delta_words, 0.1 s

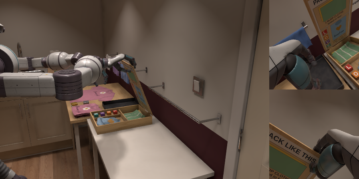R -33 334 1450, 70 67 25, 63 -74 24, 17, tips 23 45 150, 30 83 153, 6 83 153. L -273 502 1703, 22 97 -2, -95 21 -21, 42, tips 21 -27 153, 30 -89 155, 6 -89 155. Base. Camera 1543, 0 31 95, 100 1 0

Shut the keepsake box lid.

R left 16 down 6 near 5 tipaway 0 close 17t502515495i500489497m500493498 L right 0 close 1t500500500i500500500m500500500
